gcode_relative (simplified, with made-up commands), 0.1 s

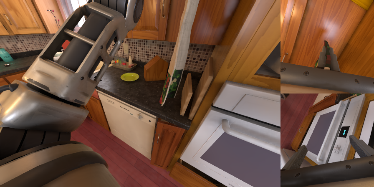R 341 -515 1245, 34 62 -71, 42 57 71, 110. L 550 201 1669, 99 11 11, 8 -97 21, 3. Head 39 36. Camera 108 55 1335, 63 51 -59, 63 -78 0

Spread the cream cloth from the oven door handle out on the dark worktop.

T2 G91 G1 X0.0 Y0.0 Z0.0 A0.0 B0.0 C0.0 S1.1
